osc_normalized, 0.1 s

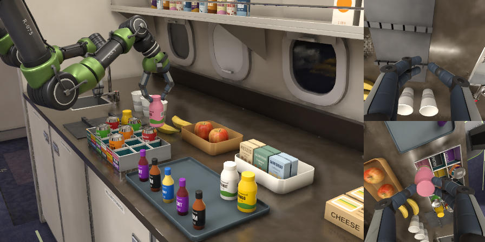R 584 -141 224, -2 1 -100, -91 40 2, 27, tips 0 -22 144, 12 22 146, -12 22 146. L 637 373 127, 0 0 -100, 16 99 0, 12, tips 0 15 145, 12 -14 147, -12 -14 146. Base. Camera -191 -1174 579, 62 72 -32, 76 -65 -1

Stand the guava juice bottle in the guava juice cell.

[-0.004, -0.004, -0.038, 0.000, 0.000, 0.000, 0.82, 0.000, 0.000, 0.000, 0.000, 0.000, 0.000, 0.000, 0.000, 0.000, 0.000, 0.000, 0.000, 0.000, 0.000, 0.000, 0.81, 0.000, 0.000, 0.000, 0.000, 0.000, 0.000, 0.000, 0.000, 0.000, 0.000, 0.000, 0.000]
